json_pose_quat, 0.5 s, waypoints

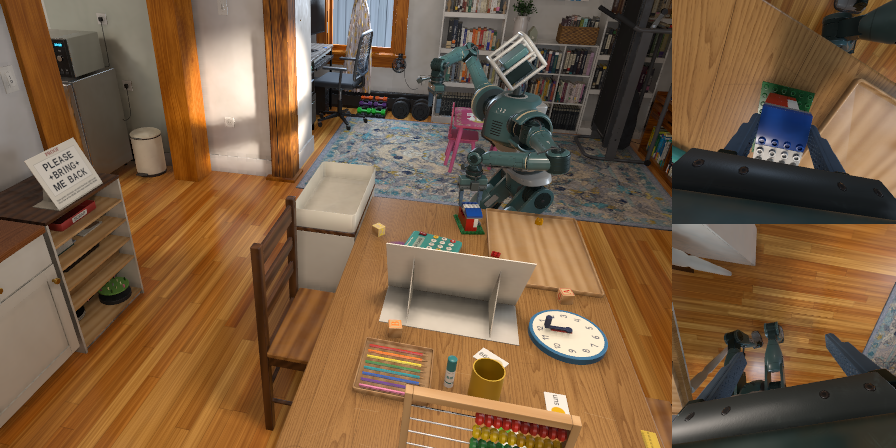R 320 -267 1054, 0 0 -100, 0 -100 0, 110. L 337 351 824, 0 1 -100, -99 13 0, 63. Base. Camera 1164 2108 1768, -13 -86 -49, -99 14 1
{"right": {"position": [0.320, -0.267, 1.054], "rotation": [0.001, -1.000, 0.000, -0.001], "gripper": 0.110}, "left": {"position": [0.337, 0.351, 0.824], "rotation": [0.003, -0.659, 0.752, 0.002], "gripper": 0.063}, "base": [0.000, 0.000, 0.000]}

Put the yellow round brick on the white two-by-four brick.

{"right": {"position": [0.321, -0.266, 1.054], "rotation": [0.000, -1.000, 0.000, 0.000]}, "left": {"position": [0.337, 0.352, 0.825], "rotation": [-0.003, -0.659, 0.753, 0.002], "gripper": 0.078}}
